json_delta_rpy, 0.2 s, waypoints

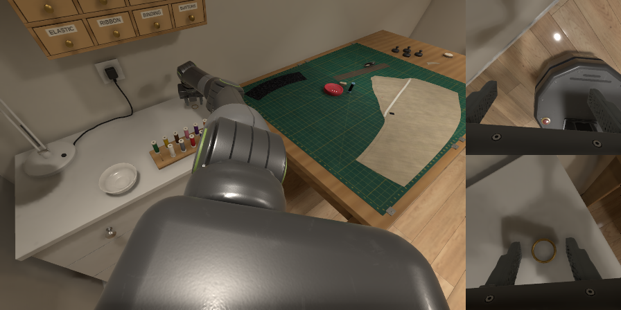R 390 -845 886, 13 -37 -92, -94 -34 0, 53. L 325 234 702, 0 0 -100, 0 -100 0, 110. Camera 67 -79 1464, 11 -63 -77, -98 -18 0

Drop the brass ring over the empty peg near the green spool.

{"right": {"position": {"x": 0.2, "y": -0.8, "z": -0.7}}, "left": {"position": {"x": 0.0, "y": 0.1, "z": -0.1}, "rotation": {"roll": -0.1, "pitch": 0.0, "yaw": 0.0}}}
